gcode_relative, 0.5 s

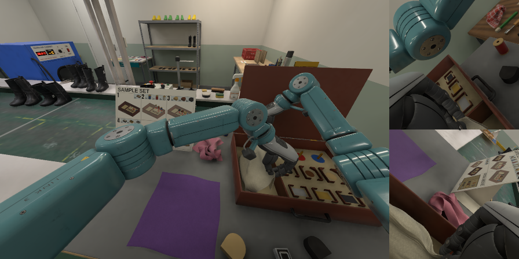R 596 -271 144, -1 -7 -100, 23 97 -7, 0, tips 15 35 124, 23 46 124, 4 47 125. L 400 -241 145, -1 -7 -100, 16 98 -7, 0, tips 15 -42 122, 20 -55 125, 4 -54 124. Base. Head 0 37. Camera 161 0 490, 80 0 -60, 0 -100 0

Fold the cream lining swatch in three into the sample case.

T1 G91 G1 X-2.4 Y-19.0 Z-17.7 A-2.6 B0.7 C0.0 S0.0
T2 G91 G1 X-2.7 Y-18.8 Z-18.0 A-2.5 B0.5 C-0.1 S0.5
